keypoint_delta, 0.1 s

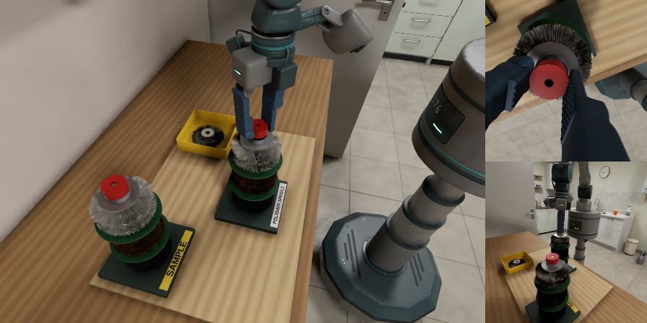R 47 338 406, 1 100 1, 84 -1 55, 34. Camera 1443, 1 74 67, 100 -1 0

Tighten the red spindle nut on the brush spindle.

R503500494524499525474500470
